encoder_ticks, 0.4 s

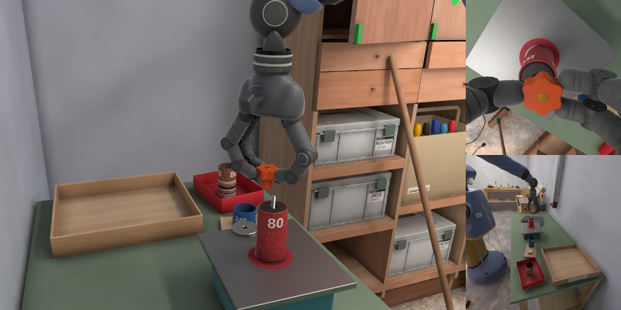R joints 150 8 -135 101 -46 52 -150, 713 9 1068, 0 0 -100, 86 -52 0, 26, tips 0 -27 158, 15 22 160, -15 21 160. Torso joints 467. Camera 727 656 1338, 7 -94 -34, -100 -8 2
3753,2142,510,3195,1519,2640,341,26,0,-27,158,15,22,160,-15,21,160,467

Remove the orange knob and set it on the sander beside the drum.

3683,2129,552,3122,1439,2625,473,11,0,-17,154,15,14,156,-15,13,157,468
